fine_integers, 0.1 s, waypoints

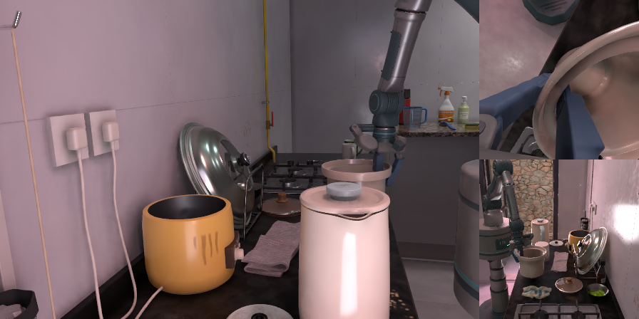R 497 -89 128, 2 4 -100, 51 86 4, 10. Camera -283 811 436, 87 -47 -19, -48 -88 -4
49701,-8939,12817,8298,30185,644,958

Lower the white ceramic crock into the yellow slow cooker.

49781,-8900,16011,8333,30112,929,25
